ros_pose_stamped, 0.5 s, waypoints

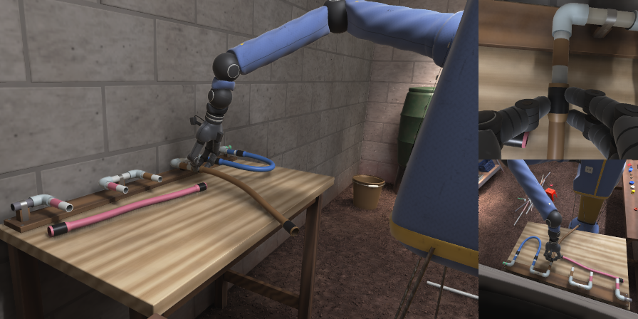R 898 -63 72, 37 -1 -93, 17 -98 7, 17, tips 0 -20 176, 15 17 177, -15 21 178. Base. Camera -27 760 395, 65 -72 -24, -74 -67 4
pose: {position: {x: 0.8978, y: -0.0626, z: 0.0718}, orientation: {x: 0.979, y: 0.089, z: 0.185, w: 0.021}}
gripper: {position: 0.0165}
thumb: {thumb_x: 0.0000, thumb_y: -0.0202, thumb_z: 0.1757}
index: {index_x: 0.0152, index_y: 0.0169, index_z: 0.1774}
middle: {middle_x: -0.0152, middle_y: 0.0207, middle_z: 0.1782}
base: {forward: 0.0000, left: 0.0000, turn_left: 0.000}

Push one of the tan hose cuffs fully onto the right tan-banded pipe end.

pose: {position: {x: 0.9124, y: -0.0599, z: 0.0722}, orientation: {x: 0.978, y: 0.090, z: 0.186, w: 0.021}}
gripper: {position: 0.0016}
thumb: {thumb_x: 0.0000, thumb_y: 0.0037, thumb_z: 0.1646}
index: {index_x: 0.0152, index_y: -0.0020, index_z: 0.1694}
middle: {middle_x: -0.0152, middle_y: -0.0004, middle_z: 0.1701}
